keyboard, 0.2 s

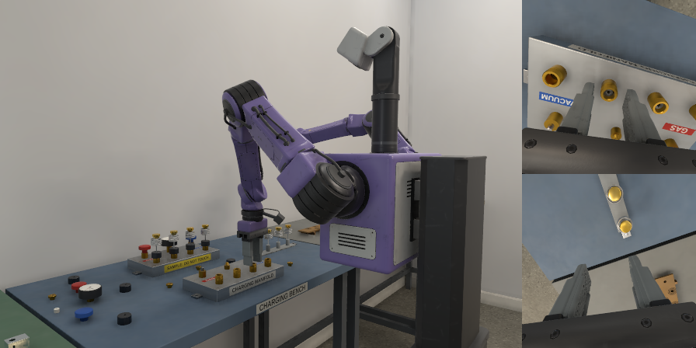R 153 167 1578, 0 100 0, -63 0 78, 50. L -24 334 1157, 0 100 0, -57 0 -82, 38. Base. Camera 405, 0 6 100, 100 0 0

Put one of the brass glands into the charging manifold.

-
